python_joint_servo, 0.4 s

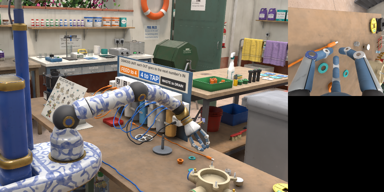R joints 15 70 25 54 105 -61 -17, 734 -197 64, 22 -63 -75, -69 -65 34, 18, tips 0 -17 147, 15 9 147, -14 9 147. Torso joints 516. Base. Camera -477 -1169 741, 61 75 -26, 78 -62 4
arm.servo_j([0.254, 1.216, 0.432, 0.946, 1.841, -1.073, -0.305])
arm.gripper.move(0.018)
arm.move_thumb(0.000, -0.017, 0.147)
arm.move_index(0.015, 0.009, 0.147)
arm.move_middle(-0.014, 0.009, 0.147)
torso.move(0.516)
base.move(0.000, 0.000, 0.000)

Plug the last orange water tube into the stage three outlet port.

arm.servo_j([0.224, 1.313, 0.431, 0.793, 1.844, -1.091, -0.346])
arm.gripper.move(0.019)
arm.move_thumb(0.000, -0.018, 0.147)
arm.move_middle(-0.014, 0.008, 0.147)
